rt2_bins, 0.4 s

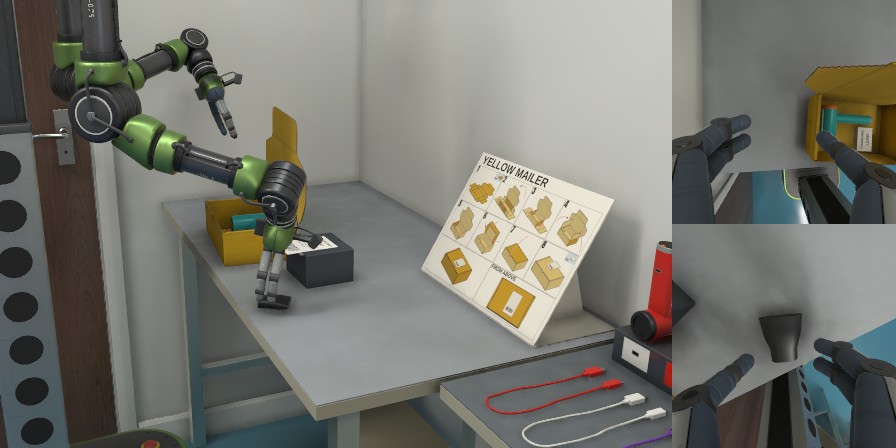R 326 -308 843, -15 9 -98, -52 -85 0, 65, tips 0 -42 145, 12 40 147, -12 40 147. L 445 276 1036, 33 -11 -94, -15 -99 6, 70, tips 0 44 144, 12 -43 145, -12 -43 145. Base. Camera -164 -1618 1429, 41 86 -31, 90 -43 0

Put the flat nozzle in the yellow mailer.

0 129 128 115 128 128 128 155 128 133 128 128 123 128 128 123 128 128 128 128 128 128 128 114 128 128 128 128 128 128 128 128 128 128 128 128
